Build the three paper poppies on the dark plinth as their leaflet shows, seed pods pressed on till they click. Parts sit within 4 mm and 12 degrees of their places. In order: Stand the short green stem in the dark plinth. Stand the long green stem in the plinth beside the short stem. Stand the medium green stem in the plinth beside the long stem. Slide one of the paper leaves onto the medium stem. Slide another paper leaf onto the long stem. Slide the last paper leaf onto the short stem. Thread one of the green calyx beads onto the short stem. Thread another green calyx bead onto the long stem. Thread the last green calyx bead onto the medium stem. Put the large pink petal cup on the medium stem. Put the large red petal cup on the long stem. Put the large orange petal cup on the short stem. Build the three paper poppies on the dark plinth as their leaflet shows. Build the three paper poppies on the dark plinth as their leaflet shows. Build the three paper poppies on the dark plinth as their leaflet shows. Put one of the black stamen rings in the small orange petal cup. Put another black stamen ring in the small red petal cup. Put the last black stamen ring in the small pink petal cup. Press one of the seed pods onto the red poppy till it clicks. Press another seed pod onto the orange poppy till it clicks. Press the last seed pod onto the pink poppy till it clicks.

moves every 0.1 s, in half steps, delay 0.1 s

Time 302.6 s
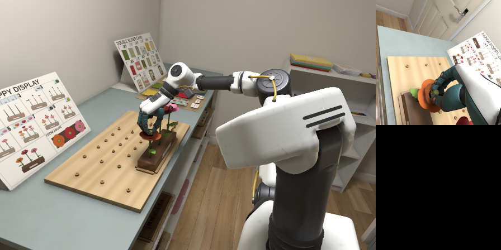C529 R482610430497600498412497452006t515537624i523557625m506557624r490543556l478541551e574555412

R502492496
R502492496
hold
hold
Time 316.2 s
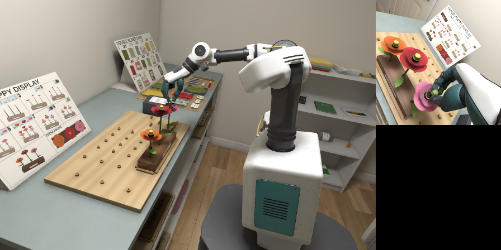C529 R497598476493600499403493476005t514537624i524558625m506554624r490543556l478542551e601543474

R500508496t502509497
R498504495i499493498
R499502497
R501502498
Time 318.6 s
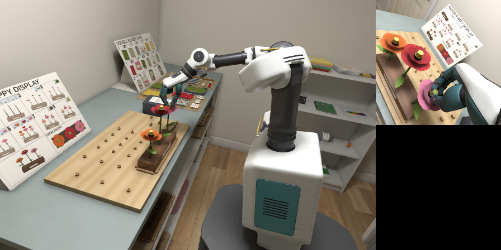C529 R496602475493600499403494476005t515536624i524558625m506555625r490542558l478541553e599543474

Rl500501499
Ri499494498
Rt501506498m500499500
Rt501505498i499495498
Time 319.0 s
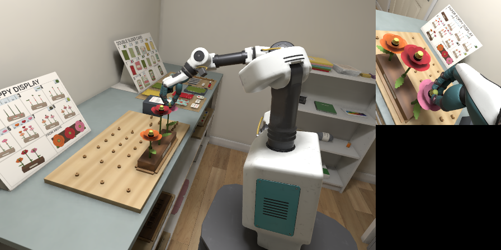C529 R496602475493600499403493476005t515536625i523558626m506555625r490543556l478542551e599543474

R501500498t501504499i499496499m501500500r500499501l501499501
Rr500499502l501499502
Rt501506498i499495498
Ri499495498
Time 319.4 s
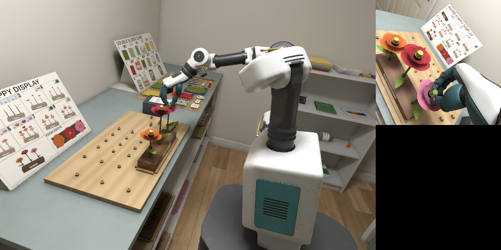C529 R496602476493600499403493476006t515535625i524558626m507555625r490542557l479541552e599543474

Rt501505499i499496499m499499500
Rr500500501
Rt500502500i500498500m500499500r500500501
Rt500499500i500500499m501501500r500500499
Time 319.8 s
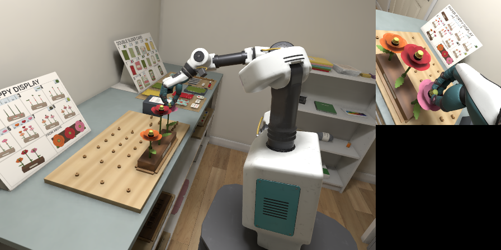C529 R496602476493600499403493476006t515536625i523559626m506555625r490542559l479541553e599543474

Rt500497500i500503500m501503500r500500499
Rt500496500i500504500m500505500
Rm500504500
Ri500501500m500504500r500500502l500500502
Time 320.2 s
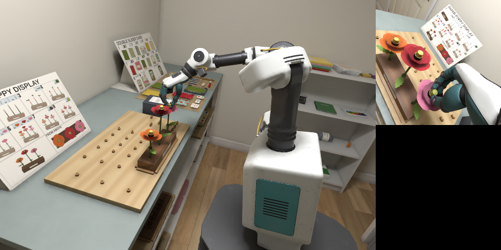C529 R496602476493600499403493476012t515533625i524561626m507558625r490542558l479541553e599543474

Rm500503500l500499504
hold
Rr499500502l501498503
Rl500499503
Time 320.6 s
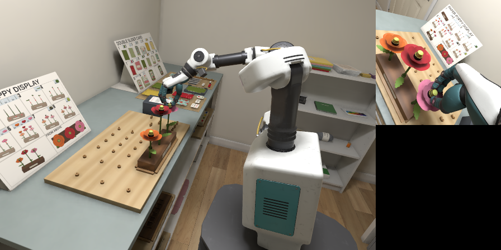C529 R496602476493600499403493476016t515531625i524562626m507562625r490542560l478540556e599543474

Rr500500502l500500502
Rr500500502
R500492496r500500502
R500486496
R501472498r500499501
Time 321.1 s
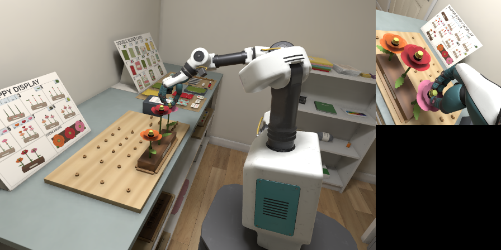C529 R495602475493600499403493476016t515531625i524562626m507562625r490542564l478539559e599543474

R501460498r500499501
R502466496
Rr500499501
hold
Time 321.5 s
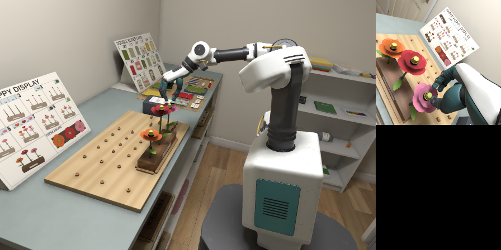C529 R495596475493600499403493476016t515531625i524562626m507562625r490541565l478539559e599541472

hold
R504474497t500492500i500508500m500508500r500500501
R508450493t500483500i500517500m500517500
R524436474
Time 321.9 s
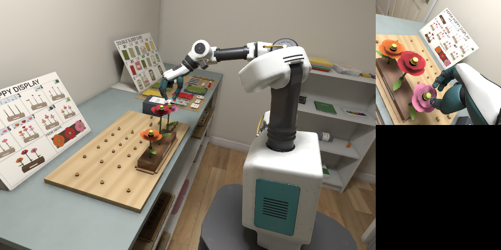C529 R496593476493600499403493476025t515527625i524567626m507567625r490540566l478539559e599540471

R539440452
R554450435
R559464428
R555480431
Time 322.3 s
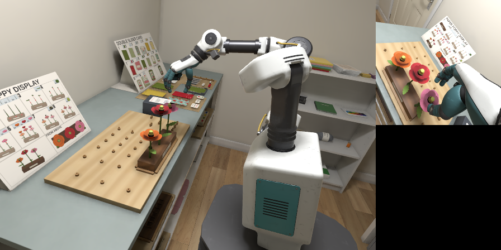C529 R504582465493600500403493476050t515514625i524579626m507579625r490540566l478539559e607537466

R545492439
R526498464
R509498486
hold
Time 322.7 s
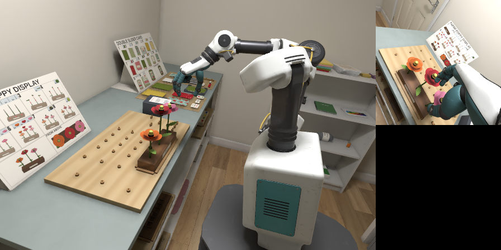C529 R512581456493600500403493476050t515514625i524579626m507579625r490540566l478539559e616538463

hold
hold
hold
hold
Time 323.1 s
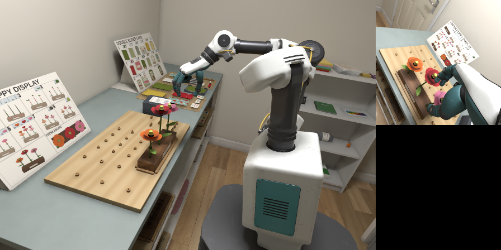C529 R512581456493600499403493476050t515514625i524579626m507579625r490540566l478539559e616538463

hold
hold
hold
hold
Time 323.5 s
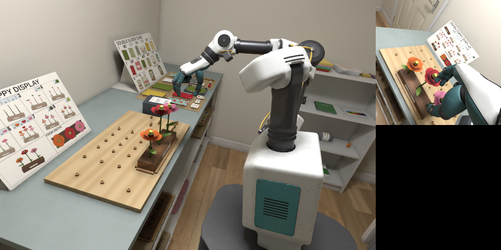C529 R512581456493600499403493476050t515514625i524579626m507579625r490540566l478539559e616538463

hold
hold
hold
hold
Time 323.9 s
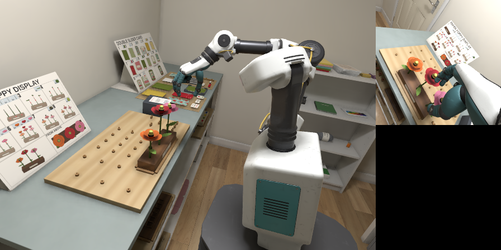C529 R512581456493600499403493476050t515514625i524579626m507579625r490540566l478539559e616538463

done
